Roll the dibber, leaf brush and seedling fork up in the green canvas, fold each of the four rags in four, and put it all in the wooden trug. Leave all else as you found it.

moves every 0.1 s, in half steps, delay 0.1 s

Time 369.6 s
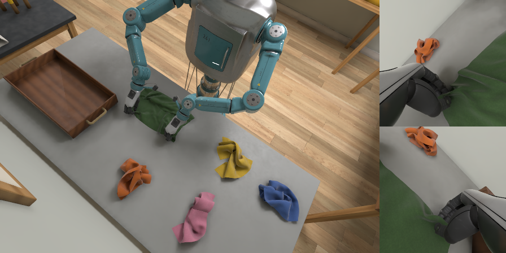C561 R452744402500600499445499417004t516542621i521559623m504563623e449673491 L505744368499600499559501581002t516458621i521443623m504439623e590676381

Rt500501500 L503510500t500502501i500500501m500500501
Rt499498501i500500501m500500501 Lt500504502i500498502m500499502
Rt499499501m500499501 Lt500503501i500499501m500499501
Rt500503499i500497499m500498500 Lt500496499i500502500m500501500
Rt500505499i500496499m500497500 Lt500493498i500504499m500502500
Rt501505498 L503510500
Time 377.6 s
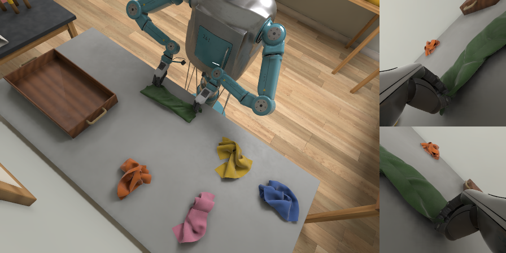C561 R483741449491599488442485420000t516544622i521557624m504556624e448680522 L539741411491599487558516580000t516457623i521444625m504447624e609687385

R511506514506500495500e497496500 L507506510506500495500
R508504511506500495500 L507506510506500495500
R506504508505500496500 L506504508505500496500
R504502505 L505502504503500498500
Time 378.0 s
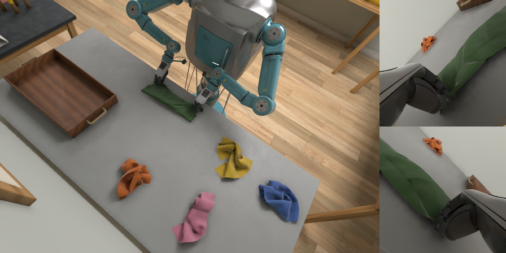C561 R485742452494600492441490420000t516544622i521557624m504556624e448679522 L541742413494599492558510580000t516457623i521444625m504447624e610687385

R501500504502500499500
hold
R499500498
hold
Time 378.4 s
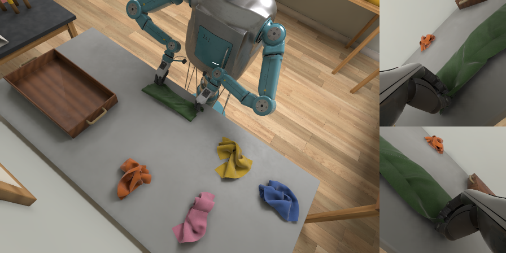C561 R485743453495600494441492420000t516544622i521557624m504556624e448679522 L541743413495600493559509581000t516457623i521444625m504447624e610687385

Rt500505498i499495498m500501500 Lt501493497i499507497m501500500
R500500500t500496501i500501500m500505501 Lt500502500i500500499m500494501
Rt499486502i500507501m500510501 Lt499513502i500492500m500488502
Rt499483502i500510501m500510501 Lt499516502i500489501m500487502
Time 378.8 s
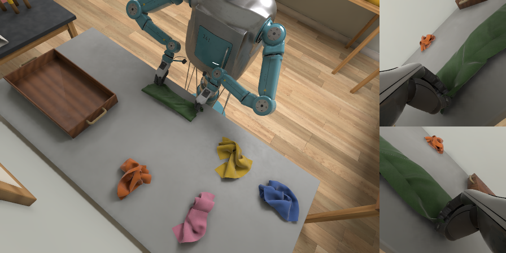C561 R485743453495600493441492420000t516543622i521558624m504558624e448679522 L541743413495600493559509581000t516458623i521444625m504444624e610687385

Rt499485502m500507501 Lt499515502i500489501m500491501
Rt500492501 Lt500508500i500494500
Li500498500
hold
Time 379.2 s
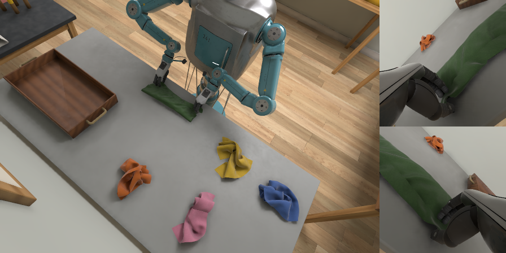C561 R485743453495600493441492420026t515527624i521567625m504567625e448679522 L541743413495600493559509581026t515473624i521433625m504433626e610687385

hold
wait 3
R502496506506500495500t500498500i500502500m500502500 L504496505506500495500t500502501i500498500m500498500
R506492511513500490500m500503500 L507492510511500492500m500497500
R504484509516498488500t500493500i500508500m500508500 L510484507514502489500t500506500i500494500m500493500e502480486
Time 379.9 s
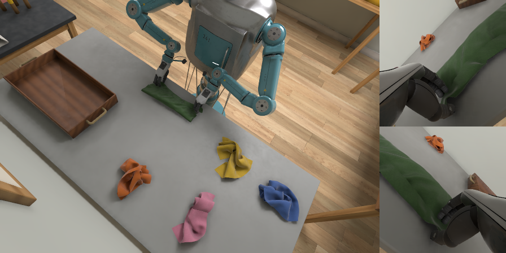C561 R486742453496600495441494419027t515526625i521568625m504567625e447679522 L542742414496600495559507581027t515474624i521432626m504433626e610687385

R499476506519496486500t500498500i500502500m500502500 L510476500514506489500t500501500i500499500m500498500e506472481
R494466502521494484500t500494500i500506500m500506500 L513466490514508489500t500506500i500494500m500494500e515464476
R494458499519492486500t500490500i500509500m500509500 L516460485513510490500t500510500i500490500m500491500e524460475
R495456494t500485500i500515500m500515500 L514458482506512495500t500513500i500487500m500488500
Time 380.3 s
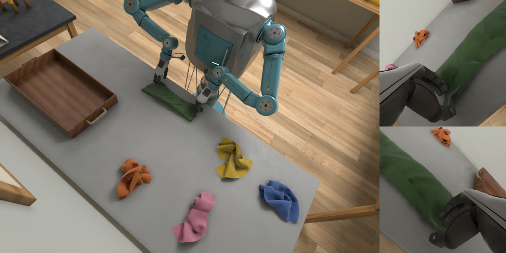C561 R486738455506599508443510418036t515521624i521573625m504572625e444673521 L544738414504600505561494579035t515478625i521428626m504428626e612682382

R498460487502496499500t500482500i500517500m500517500 L510460480502512499500
R498466477495498504500t500483500i500516500m500516500 L505464476498512501500
R498468467494500505500 L498468471498514501500
R498470457495500504500 L493472468497514502500
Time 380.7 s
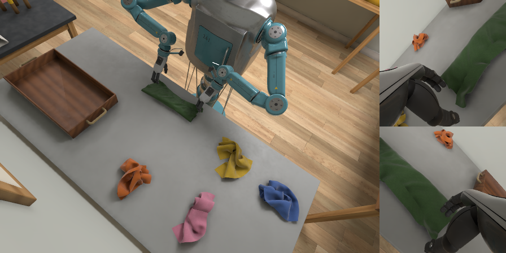C561 R485729453508599511446514417074t515503625i521592626m504591626e442669519 L547729410506600507568491573059t515490625i521416626m504416626e617674378

R497474452495500504500 L491474464498512504500
R500478450495500504500e500496453 L486478465500510503500
R502484449495500504500 L484484465498510501500
R500488450 L483488468498510501500
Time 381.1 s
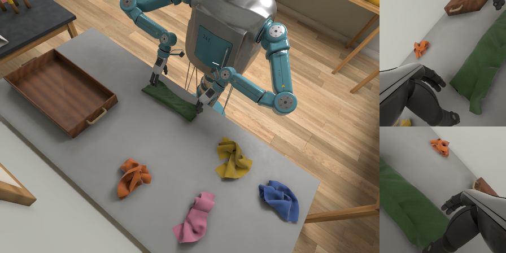C561 R485724443505600508446510417085t515496625i521597626m504596625e442669511 L545724403505600505574493567060t515491625i521415626m504416626e622668376

R499490456497500502500 L486490471498508501500
R500494473 L492494483
R500498490 L496498495
hold
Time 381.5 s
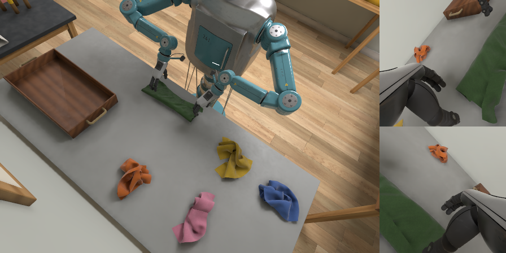C561 R485722434504600506446507416085t515496625i521597626m504596625e443669504 L542722397504600504578494563060t515491625i521415626m504416626e623665375

hold
hold
R509502488498500501500t500505500i500495500m500495500 L502502496500502500500
R520502477t500510500i500489500m500489500 L504502495498504501500
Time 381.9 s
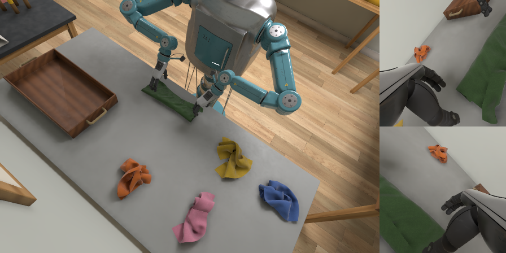C561 R485722434504600506446507416085t515497625i521596626m504596625e443669504 L542722397504600504578495563060t515491625i521415626m504416626e623665375

R529504468497500502500t500511500i500489500m500488500 L506500491498506501500e514488499
R531506464t500510500i500489500m500488500 L506500491500508503500e517484500
R532512463496500501500t500510500i500496500m500495500 L506500488500508503500
R534516465496500501500t500503500i500496500m500495500 L506500488500508500500
